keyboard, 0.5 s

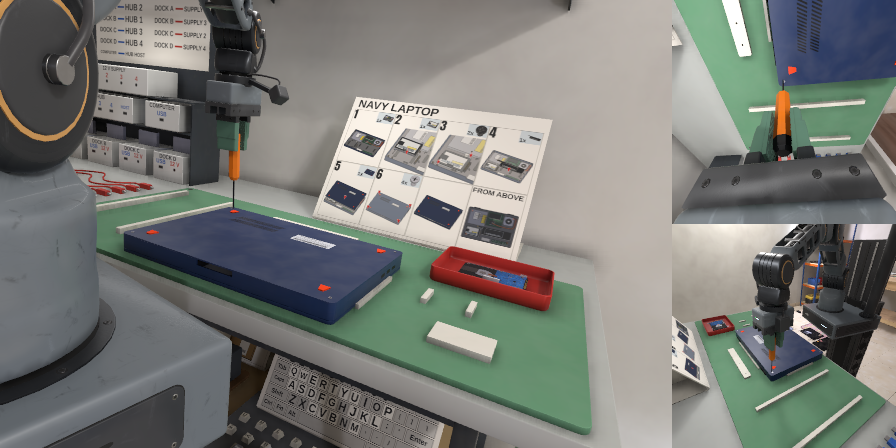R -177 100 822, 0 100 1, -38 1 -93, 18. Base. Camera 257, 3 27 96, 99 -12 0

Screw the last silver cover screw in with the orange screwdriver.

> d5 w3 e64 j1 x9
